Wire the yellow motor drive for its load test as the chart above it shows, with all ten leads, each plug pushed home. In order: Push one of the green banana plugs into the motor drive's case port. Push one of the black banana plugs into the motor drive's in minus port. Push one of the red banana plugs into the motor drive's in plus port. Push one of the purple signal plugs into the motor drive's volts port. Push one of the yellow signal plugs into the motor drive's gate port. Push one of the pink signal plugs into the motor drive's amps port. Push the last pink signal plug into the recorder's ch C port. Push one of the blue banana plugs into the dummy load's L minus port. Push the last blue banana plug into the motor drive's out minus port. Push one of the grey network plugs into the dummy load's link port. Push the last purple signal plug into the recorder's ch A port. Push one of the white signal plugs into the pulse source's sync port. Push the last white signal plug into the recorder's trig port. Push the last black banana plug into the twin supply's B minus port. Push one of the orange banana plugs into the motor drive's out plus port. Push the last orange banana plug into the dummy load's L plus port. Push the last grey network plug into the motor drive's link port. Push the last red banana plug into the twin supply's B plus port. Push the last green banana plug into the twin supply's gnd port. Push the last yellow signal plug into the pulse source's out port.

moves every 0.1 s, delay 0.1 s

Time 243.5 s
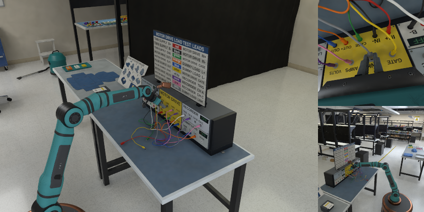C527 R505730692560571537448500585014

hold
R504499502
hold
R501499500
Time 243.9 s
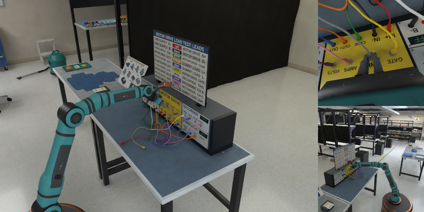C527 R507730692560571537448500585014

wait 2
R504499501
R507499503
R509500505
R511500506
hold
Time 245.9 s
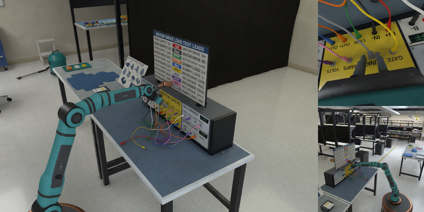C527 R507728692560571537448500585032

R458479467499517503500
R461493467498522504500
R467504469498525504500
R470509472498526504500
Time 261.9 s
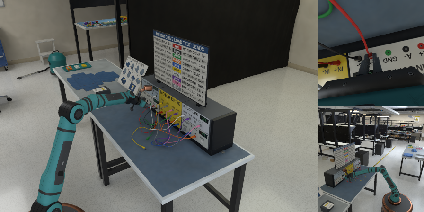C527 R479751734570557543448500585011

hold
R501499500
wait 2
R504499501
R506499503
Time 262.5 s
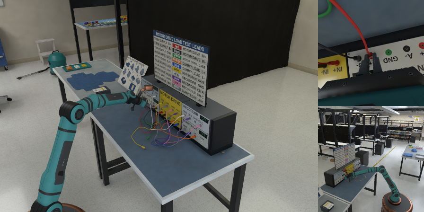C527 R480751735570557543448500585011

R509499504
R510499505
R510500505
hold
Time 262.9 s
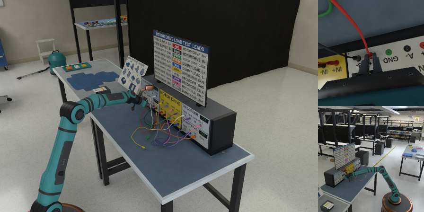C527 R481751735570557543448500585011

hold
hold
R503499501
R501498500501499498521
hold
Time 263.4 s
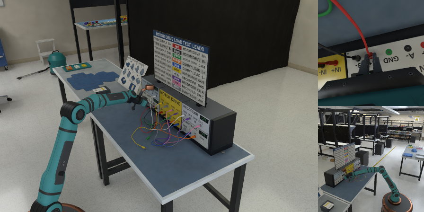C527 R481751736570558542448500585011

hold
R499497497501500499500
R496495496
R488490492
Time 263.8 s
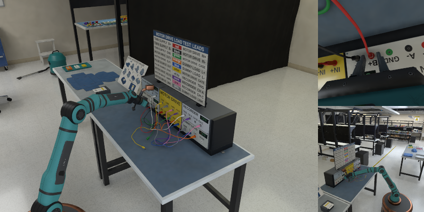C527 R482751736570556543448500585032

R478482486
R465470478
R456462472
R450455469
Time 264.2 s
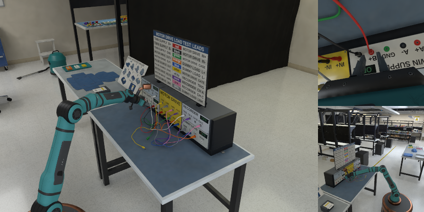C527 R475746732571556543448500585032

R447453467
R447452465500501501500
R450454463500504501506
R461462460499510502500
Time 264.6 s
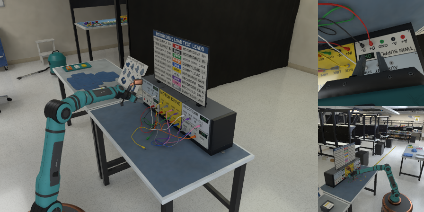C527 R460732722571556543448500585032

R475473458498517503500
R489485459498522504500
R500493461498525504500
R505497463499527505500
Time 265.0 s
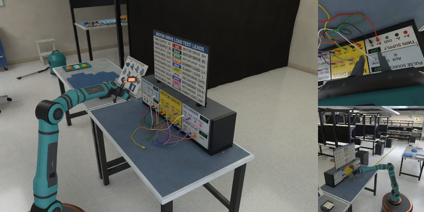C527 R452725712574558533459500591038

R507498463499527505500
R507499463499527505500
R507499463499527504500
R507499464499528504500
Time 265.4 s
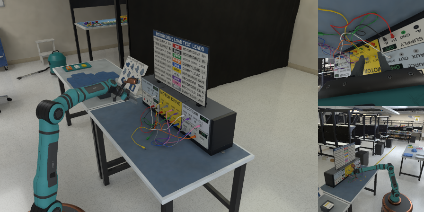C527 R454724699577563509489499599038

R507500464499528505500
R507501464500528505500
R507500464500528505500
R506500464501527504500
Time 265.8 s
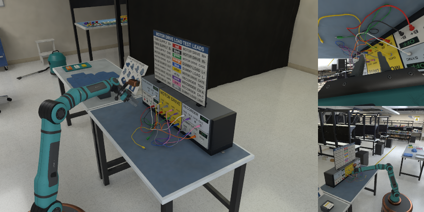C527 R455724690574566490514499599038

R506500465501527504500
R505500466501527504500
R505500465501528505500
R505500466502528505500
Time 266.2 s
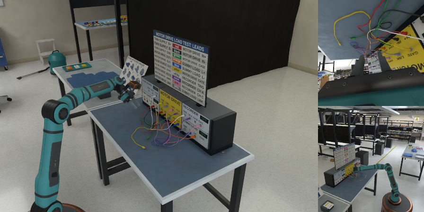C527 R457725679565570469544499590038

R505500466502528504500
R504500466503527504500
R504500466503527504500
R504500467503527503500
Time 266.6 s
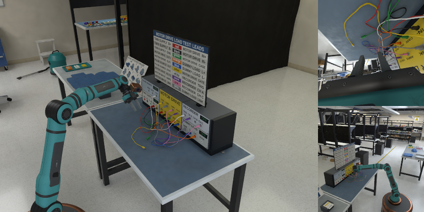C527 R459725669551574455567499574038

R504500467503527503500
R504500468503527503500
R503502468503527503500
R503507468504527503500
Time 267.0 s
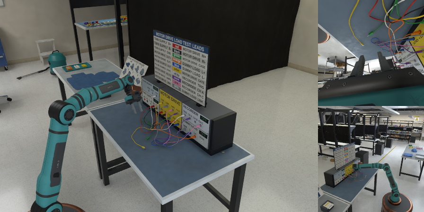C527 R460725659534577446585499552038

R503516468504527502500
R503531469504527502500
R503546470504526501500
R504556475503523501500
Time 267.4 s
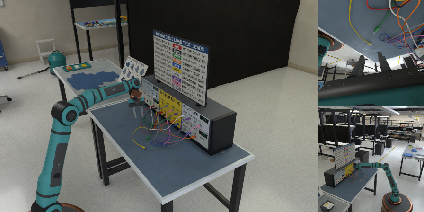C527 R461731650516580442596499527038

R506559480503520501500
R508552488502514501500
R509541495
R506525499
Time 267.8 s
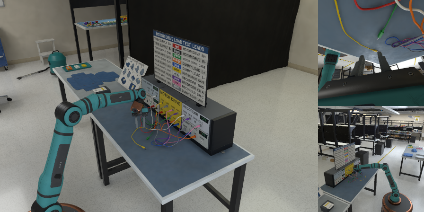C527 R463748644504582442600500507038

hold
R501505500
hold
hold
